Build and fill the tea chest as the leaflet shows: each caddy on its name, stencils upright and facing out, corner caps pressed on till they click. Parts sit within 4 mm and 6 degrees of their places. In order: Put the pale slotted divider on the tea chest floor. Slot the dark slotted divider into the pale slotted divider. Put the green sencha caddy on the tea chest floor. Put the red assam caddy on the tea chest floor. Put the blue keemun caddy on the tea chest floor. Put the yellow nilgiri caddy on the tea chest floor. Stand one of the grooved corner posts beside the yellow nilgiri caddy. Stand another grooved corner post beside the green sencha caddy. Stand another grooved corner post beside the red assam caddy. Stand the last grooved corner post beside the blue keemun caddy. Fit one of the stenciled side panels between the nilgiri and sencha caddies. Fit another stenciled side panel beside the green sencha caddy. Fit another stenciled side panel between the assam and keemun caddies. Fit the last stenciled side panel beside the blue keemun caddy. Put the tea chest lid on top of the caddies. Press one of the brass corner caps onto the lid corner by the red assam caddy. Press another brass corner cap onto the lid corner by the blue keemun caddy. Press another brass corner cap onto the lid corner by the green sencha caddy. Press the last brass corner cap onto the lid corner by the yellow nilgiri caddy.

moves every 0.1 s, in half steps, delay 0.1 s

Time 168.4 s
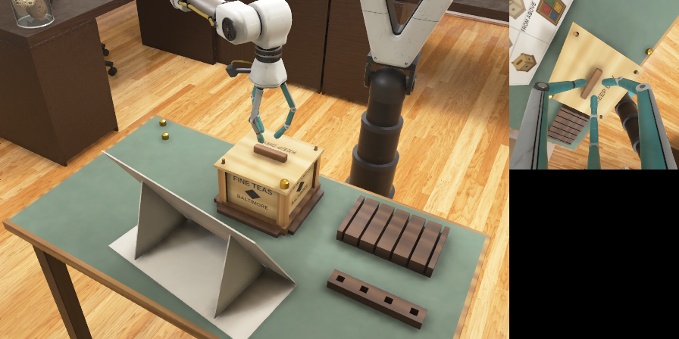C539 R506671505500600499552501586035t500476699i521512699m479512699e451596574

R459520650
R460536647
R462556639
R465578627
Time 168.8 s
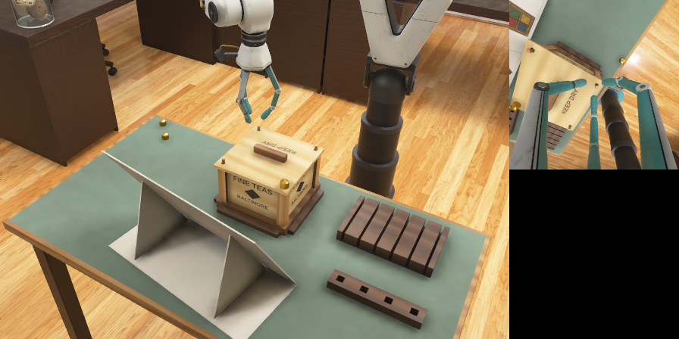C539 R498674530500600499552500586035t500476699i521512699m479512699e456591607

R471602606
R477620585
R483630558
R491626537
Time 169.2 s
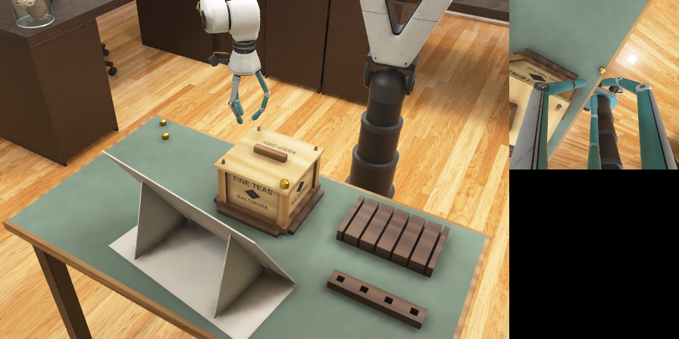C539 R492690549500600500552500586035t500476699i521512699m479512699e466586627

R496604520
R500576508
R501542502
R504518501
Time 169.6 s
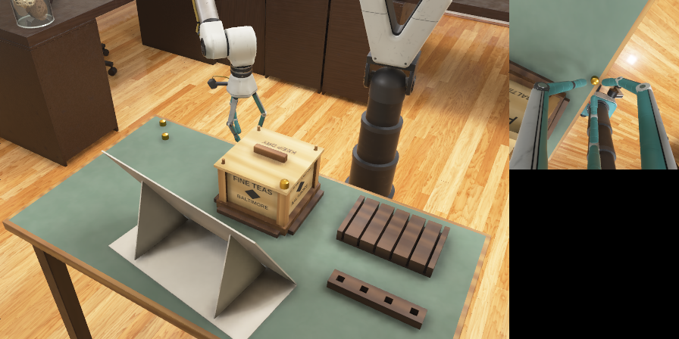C539 R491709554500600500552500586035t500476699i521512699m479512699e463588623

hold
hold
hold
hold
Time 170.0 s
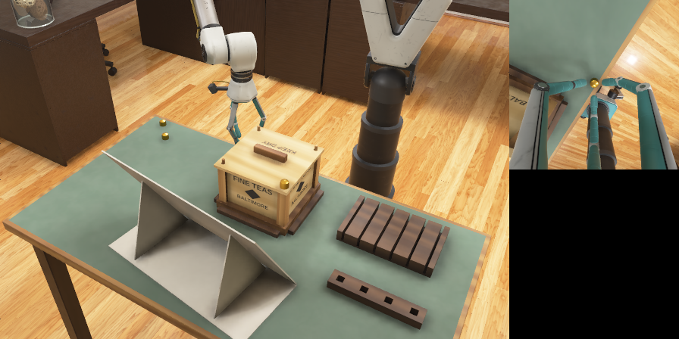C539 R491711554500600500552500586035t500476699i521512699m479512699e462589622

hold
R502498499
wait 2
R504514499
R506528500t500501500i499499500m502499500
R506536502t500507500i494496500m507496500
R504532501t500511500i491494500m510495500
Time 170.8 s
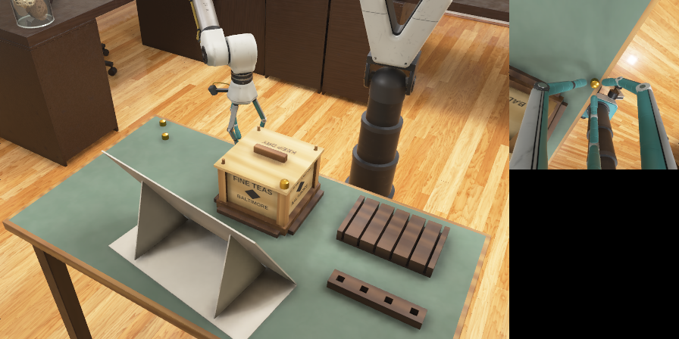C539 R491713554500600500552500586035t500476699i521512699m480512699e461590620

R504520501t500500501i499499500m501500500
Rt500503499i494497498m506497498
Rt500507497i489494496m510494496
Rt500513496i485491495m515491495
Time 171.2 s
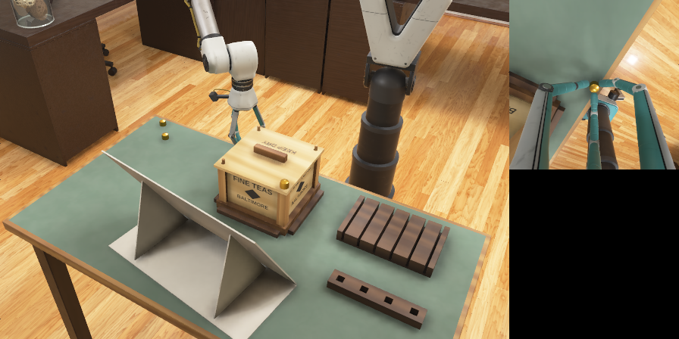C539 R491718554500600500552500586022t500482699i515509699m486508699e460591617

Rt500509498i489494497m511493497
Rm512493496
hold
Ri489495496
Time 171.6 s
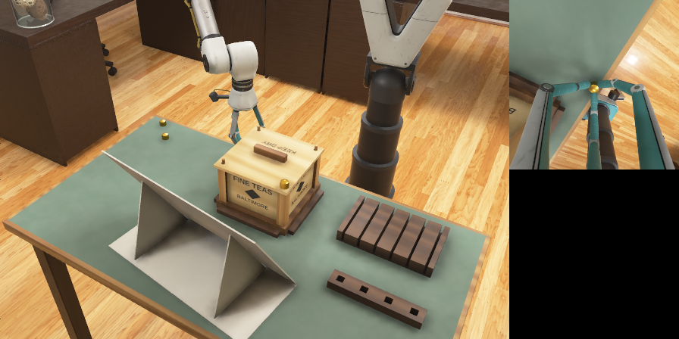C539 R491718554500600500552500586016t500485699i513507699m488507699e460591617

R502486501
R502464501
R505430497e523478544
R507394492e534472562
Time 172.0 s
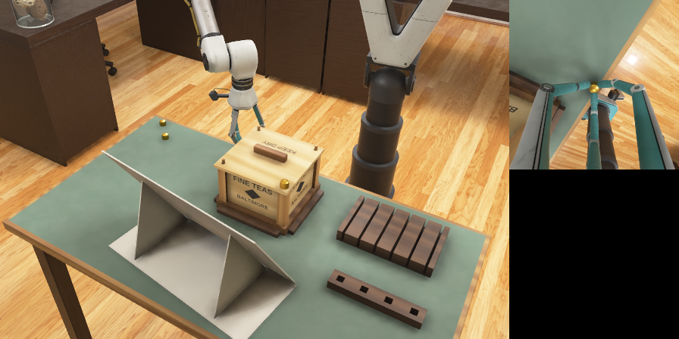C539 R491716554500600500552500586016t500485699i513507699m488507699e461590619

R512368481
R518354468
R527356451t500509497i487494495m514492495
R536364433t500510497i485493495m515491494
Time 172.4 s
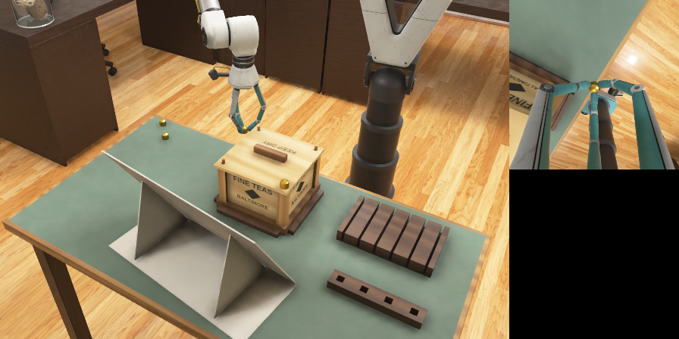C539 R492697551500600500552500586016t500485699i513507699m488507699e465586627

R550382414
R565402398
R580422388i486494495
R594438385
